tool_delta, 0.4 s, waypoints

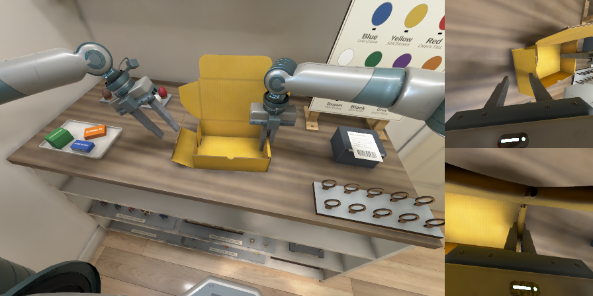R 146 500 450, 0 100 0, 100 0 -7, 9. L -175 430 457, 49 87 -3, 87 -49 -6, 56. Base. Head 13 48. Camera 524, 0 75 66, 100 0 0

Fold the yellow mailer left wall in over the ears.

R500500500500500500499 L500550539471500500521 B500500500
